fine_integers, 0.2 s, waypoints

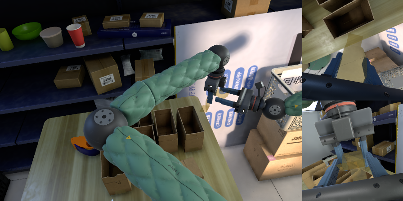R 734 352 339, 35 94 0, 94 -35 0, 62. L 746 385 311, 0 -1 -100, 93 -36 0, 48. Camera 25 492 979, 70 17 -69, 15 -99 -9
73362,35246,33862,-14693,-10158,-14637,6166,74629,38467,31128,25845,17744,-87,4759

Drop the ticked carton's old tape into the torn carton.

72301,32251,33936,-14692,-10156,-14636,6166,75189,39853,31105,25846,17746,-84,3742
